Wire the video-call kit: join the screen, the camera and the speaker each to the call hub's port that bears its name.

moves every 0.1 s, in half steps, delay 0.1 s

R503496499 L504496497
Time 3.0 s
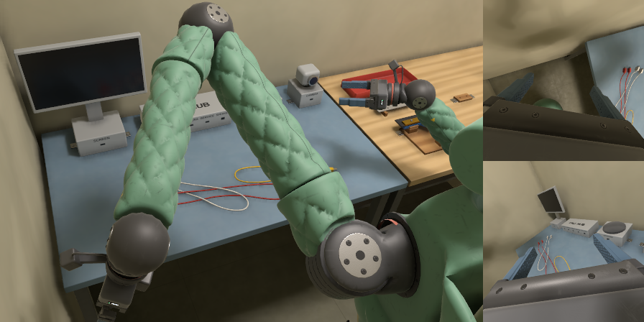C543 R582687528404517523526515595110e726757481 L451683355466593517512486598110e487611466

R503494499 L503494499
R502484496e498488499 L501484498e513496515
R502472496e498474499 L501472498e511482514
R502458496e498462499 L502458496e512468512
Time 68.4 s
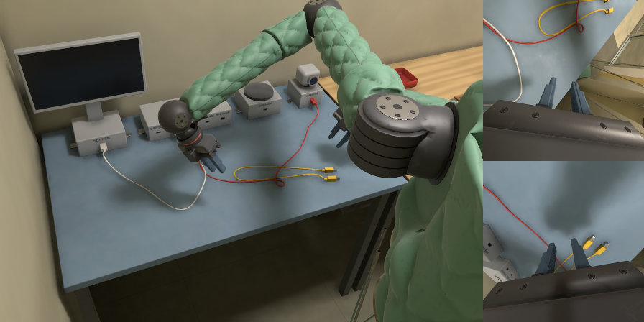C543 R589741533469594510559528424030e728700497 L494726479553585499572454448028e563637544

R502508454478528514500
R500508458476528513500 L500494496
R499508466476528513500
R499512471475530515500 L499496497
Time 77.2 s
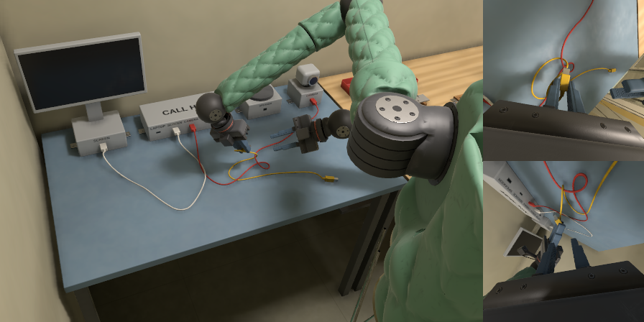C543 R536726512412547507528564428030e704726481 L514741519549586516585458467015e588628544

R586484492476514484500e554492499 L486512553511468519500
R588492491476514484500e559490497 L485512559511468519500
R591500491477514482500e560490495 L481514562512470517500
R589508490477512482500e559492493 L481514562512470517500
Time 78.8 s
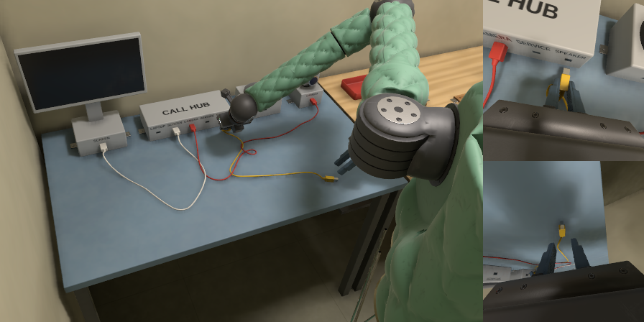C543 R589747507442581494510500400030e737728471 L498753562477581554592500539015e608629541

R501498498
hold
hold
hold
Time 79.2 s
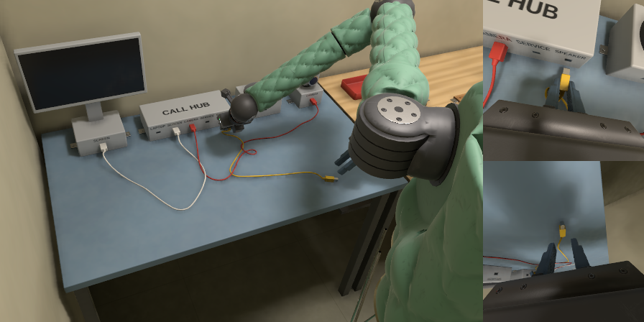C543 R589747508442581494510500400030e737727471 L499753562477581554592500539015e609630541

R500498500
hold
hold
hold
L497494507
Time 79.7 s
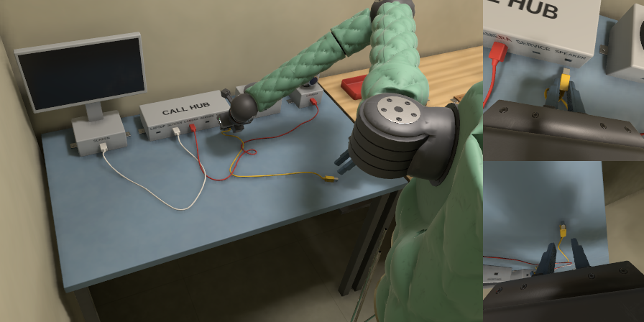C543 R589747508442581494510500400030e737727471 L499753562477581554592500539015e609630541

L492494516502500501500
L491494518
L494496513
L497496512e488498503
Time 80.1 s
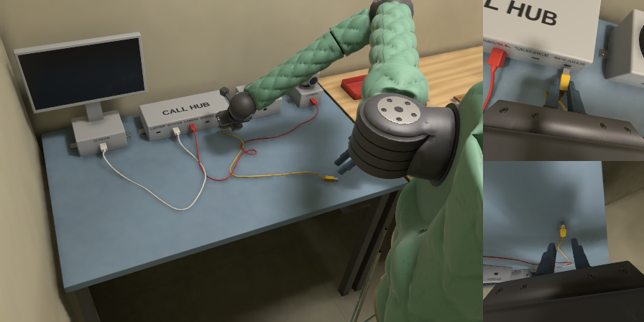C543 R589747508442581494510500400030e737727471 L497753565477581554592500539015e608630541

L497496510e490500502
Re499494506
L499496502
hold
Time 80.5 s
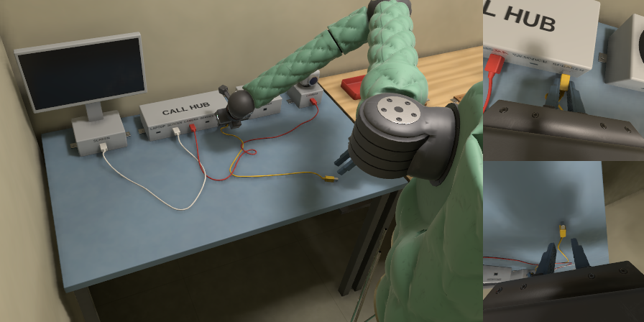C543 R589748508442581494510500400030e737727472 L496753567477581555592500539015e607629541

hold
R498506495500510500500 L497496505
R495514493500520500500 L495496511
R493520492500524500500e481544457 L492496516e500514500
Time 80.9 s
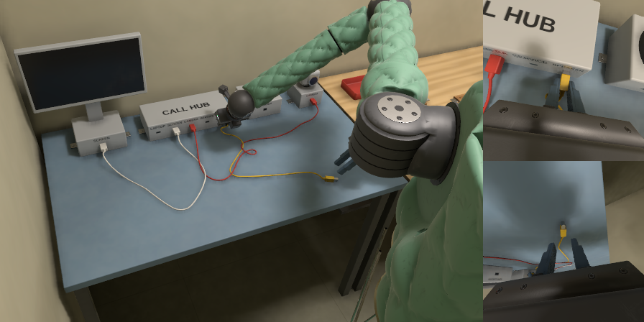C543 R588748508442581496507500400030e737727471 L496753567477581554592500539015e606629541

R494522495500524500500e469560441 L492496521e507522499
R495530496501514498500e467560435 L494496517e507520499
R499534497501506498500e472550442 Le505514498
R501530498e486530464 L497496505e511520496
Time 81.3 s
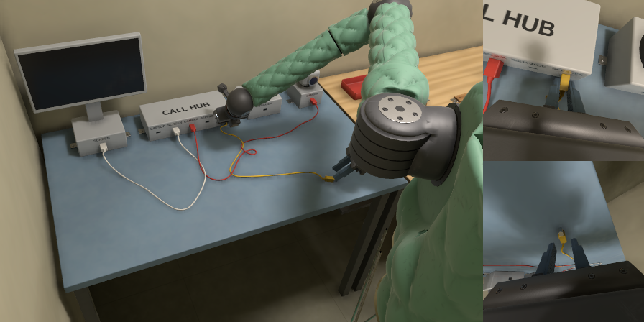C543 R587753507442582504492500400030e732738460 L495753569477581553592500539015e607631541

R501524498e495514482 L501496498e520526494
R502508501 Le515522496
hold
hold
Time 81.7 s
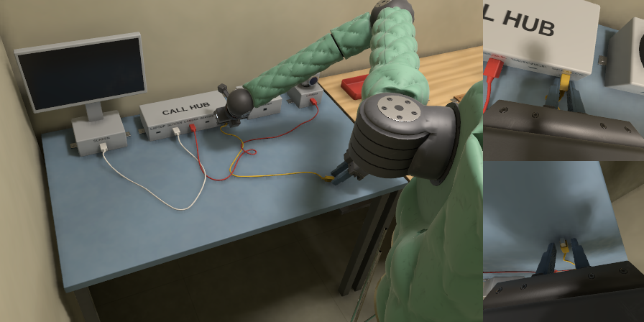C543 R587758507443582505491500400030e730743454 L495753569477581554592500539015e610634541

R502496496
hold
hold
hold
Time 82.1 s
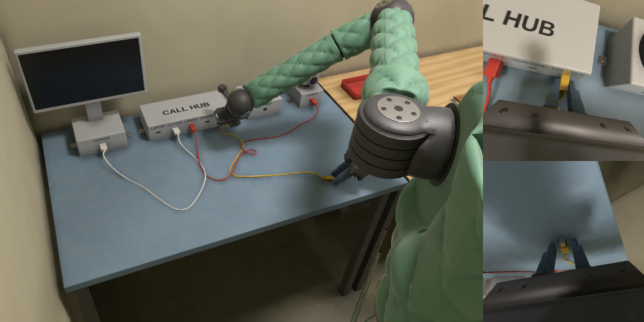C543 R587758507443582505491500400030e730743454 L495753569477581554592500539015e610634540

R502498496
hold
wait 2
R501496498500500500470 L502496496500500500519
hold
